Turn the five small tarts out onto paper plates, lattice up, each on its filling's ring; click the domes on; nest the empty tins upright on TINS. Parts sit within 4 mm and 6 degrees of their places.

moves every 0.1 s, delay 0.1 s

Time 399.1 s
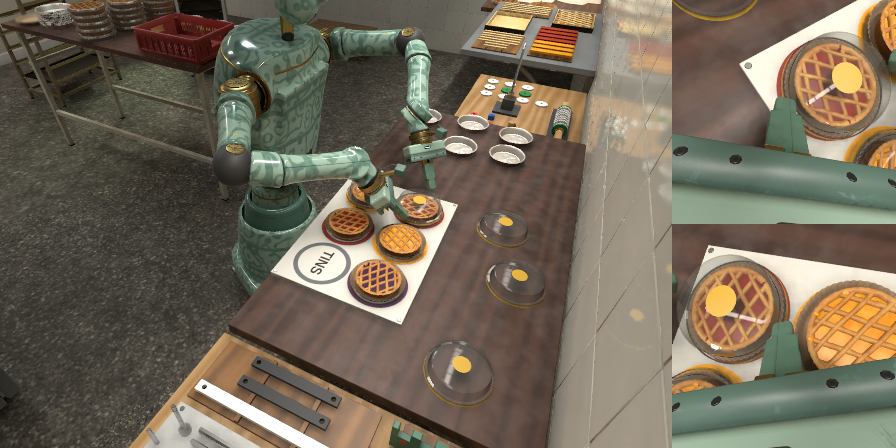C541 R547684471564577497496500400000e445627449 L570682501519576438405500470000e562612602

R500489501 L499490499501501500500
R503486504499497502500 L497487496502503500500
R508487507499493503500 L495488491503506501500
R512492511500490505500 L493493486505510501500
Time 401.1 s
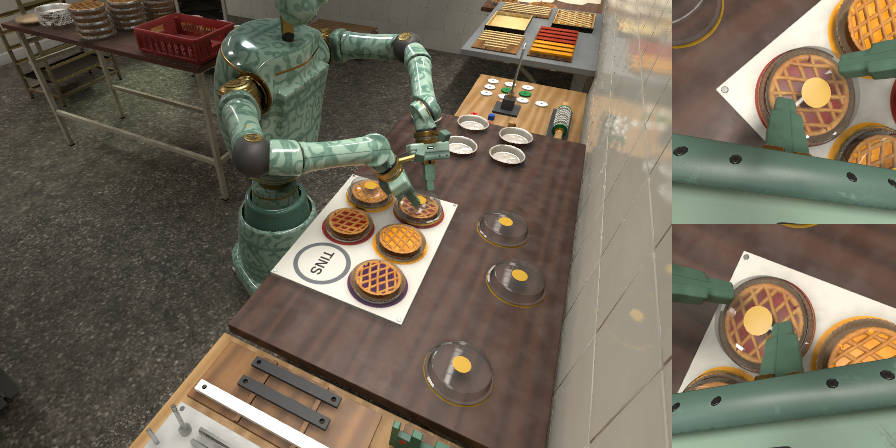C541 R556676478557582507513500401000e456621452 L568676494508582443401500485000e559613596

R527488511500500499500 L531493522499495499500e508492519
R540497515501500498500 L539498527499493500500e510497523
R547503518501500497500 L544501530498492500500e511502525
R550506521500500497500 L545503531498492499500e511506524
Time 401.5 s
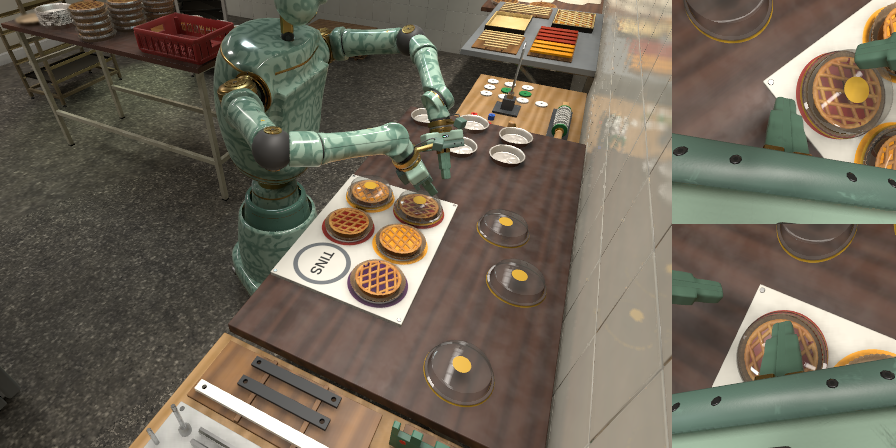C541 R572673484559580508513500401000e471620457 L584674505514580442403500476000e563611606

R551506521500500497500 L545502532498492499500e510507524
R551507520501500497500 L545503532499492499500e508507523
R549507519500500497500 L545502532499492499500e507508519
R542506516500500497500 L544503531498492499500e506509517
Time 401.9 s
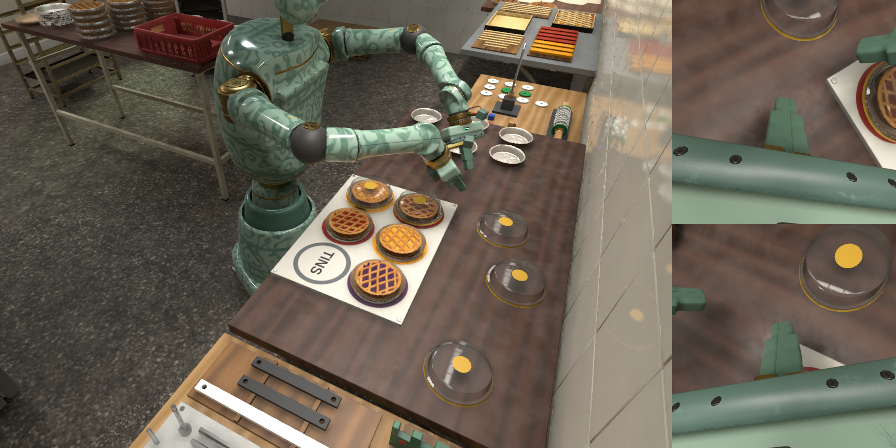C541 R594677492561578508514500401000e490625471 L604675518522579443407501465000e567615616

R535504514 L542502529498493499500
R524504509500501498500 L536502526499494499500
R515502505 L529501521499494500500
R507500502 L520501514499496500500
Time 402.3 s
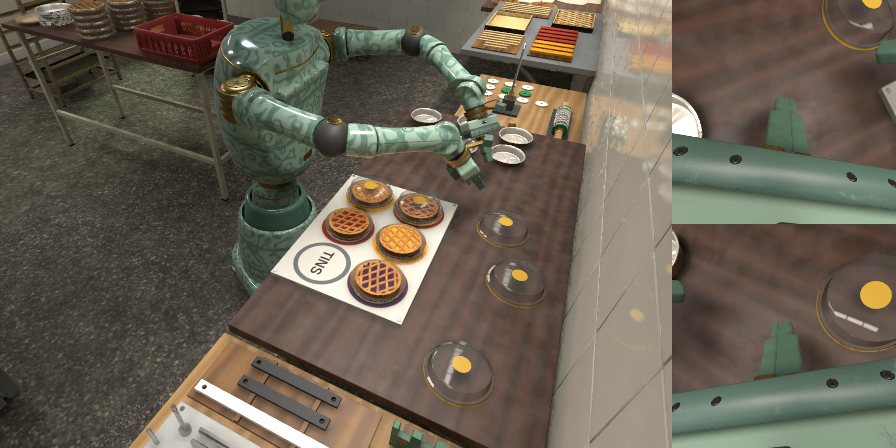C541 R606678496563577508513500401000e499628481 L621676529528577443410500456000e569618621

R502500501 L512500509
L506500505500499499500
hold
hold
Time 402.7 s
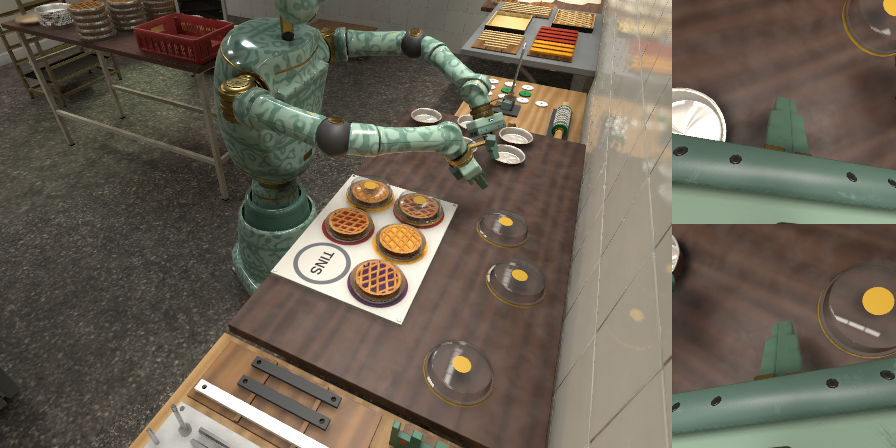C541 R606678497564577508513500401000e500628482 L624677531530577443411500454000e569620622

hold
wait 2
L498499499
hold
hold
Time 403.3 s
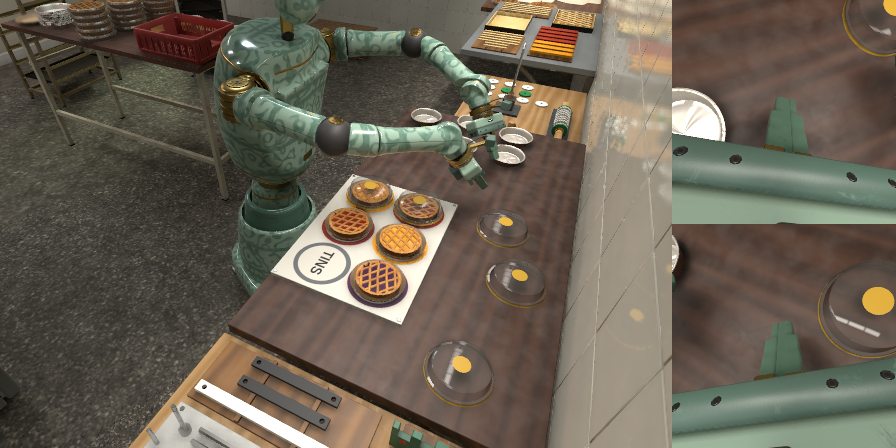C541 R606678497564577508513500401000e500628482 L624676531530577443411500454000e569619622

hold
B501499500
B503494500
B506488500
B509482500
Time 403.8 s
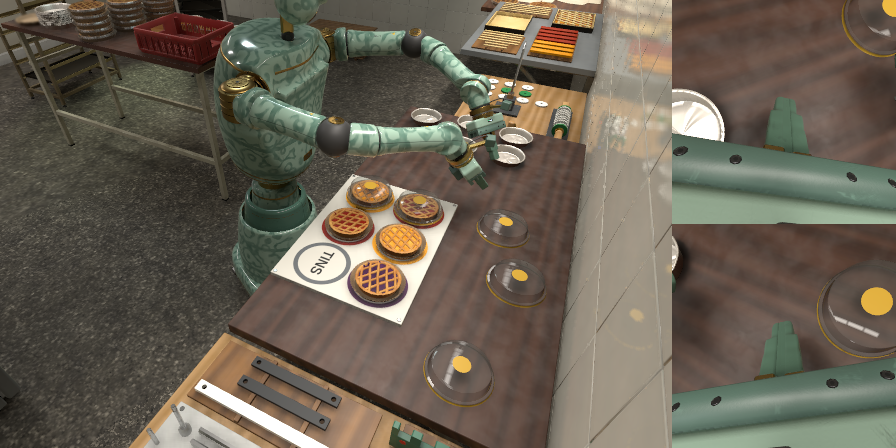C541 R606678495564577508513500401000e500628479 L624676530530577443411500454000e569619619

B511477499
B513472499
B515468500
B517466500
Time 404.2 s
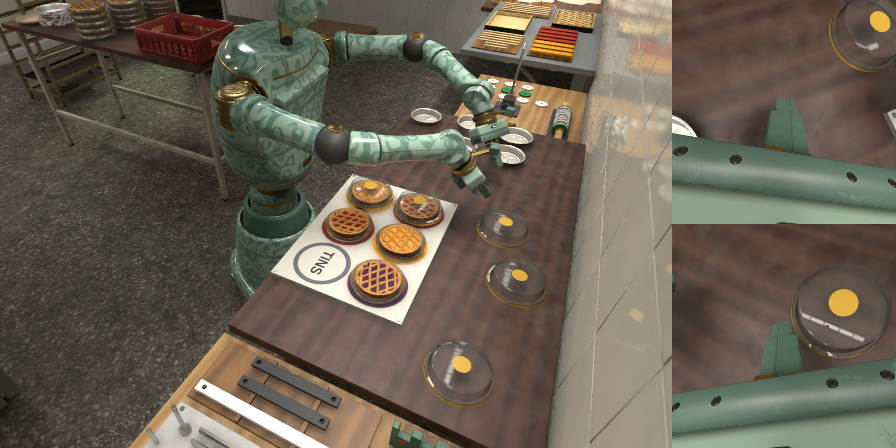C541 R606678483564577508513500401000e499628466 L623676517530577443411500454000e568619606

B518465499
L500500500 B517466499
B516467499
B515469499
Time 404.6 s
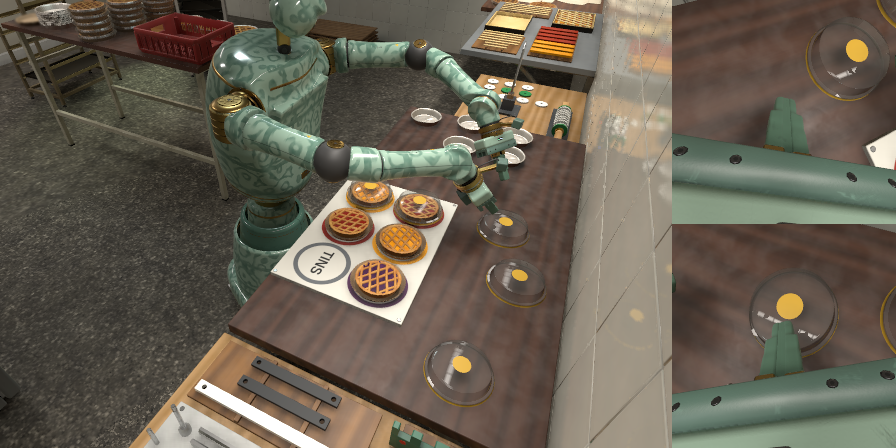C541 R605678465564577508513500401000e499628449 L623677500530577443411500454000e568619589

B514472500
B512476500
B509482500
B506488500
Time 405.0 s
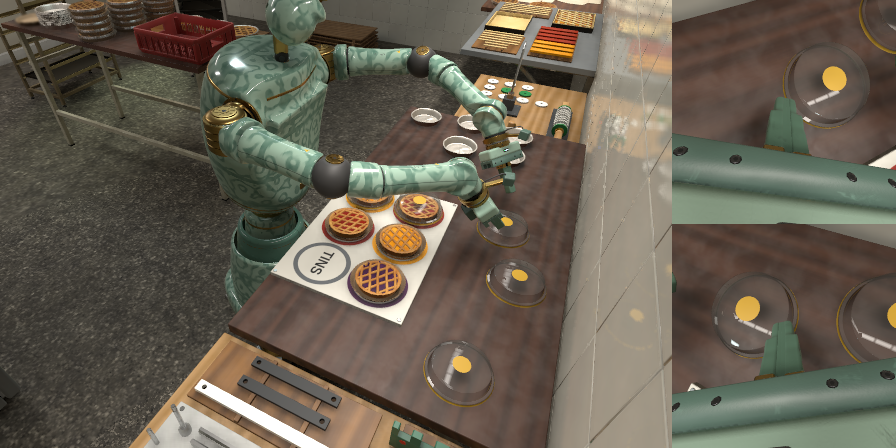C541 R605678452564577508513500401000e498628437 L623677487529577443411500454000e568619577

B503494500
hold
hold
hold
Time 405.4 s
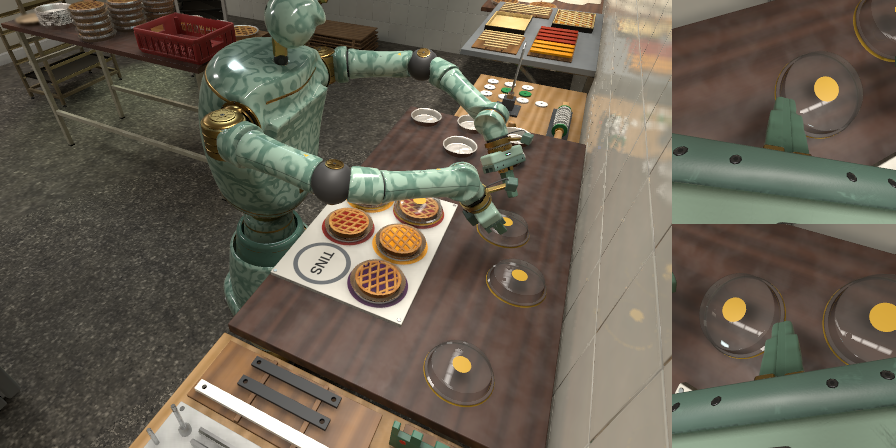C541 R605678450564577508513500401000e498628436 L623677484530577443411500454000e568619575

hold
R500506501 L500506501
R502513503 L500513502
R503521504 L501520502
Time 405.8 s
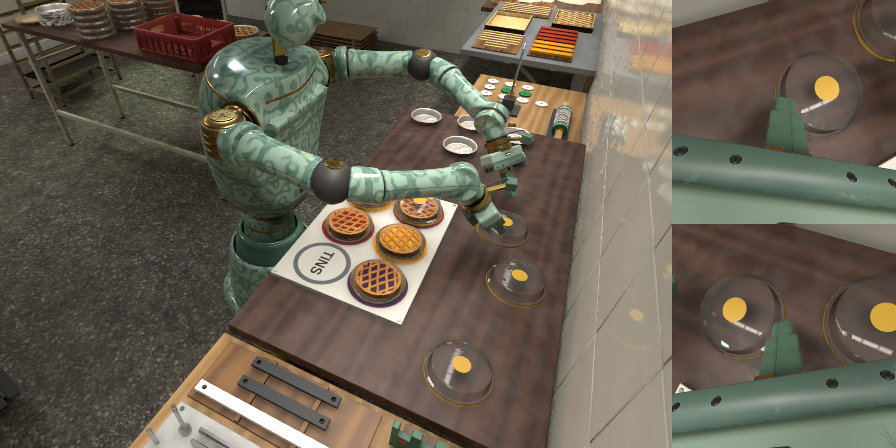C541 R605680450564577508513500401000e499630437 L623678485530577443411500454000e568621575

R503523504 L501523501
R502520503 L500519500
R501514503 L499512499
R501507504 L497507497
